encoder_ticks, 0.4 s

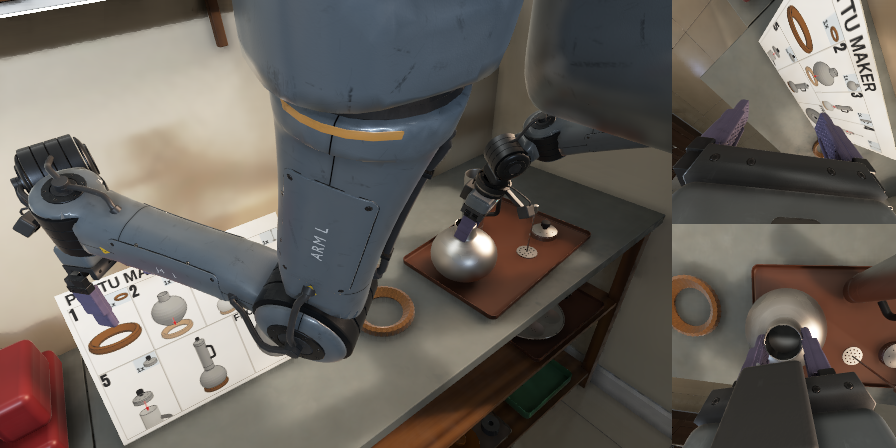R joints 11 27 -31 81 -39 -49 47, 472 -203 138, 29 13 -95, 40 -92 0, 47. L joints 17 0 42 95 -32 -109 -141, 448 470 322, 4 0 -100, 76 -65 3, 94. Torso joints 715. Base. Camera -102 341 712, 76 -30 -57, -44 -89 -12
2170,2353,1690,2968,1601,1495,2587,47,2246,2049,2521,3134,1689,804,442,94,715,0,0,2048

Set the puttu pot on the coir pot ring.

2166,2355,1711,3001,1562,1472,2612,37,2246,2049,2521,3134,1690,804,442,94,715,0,0,2048
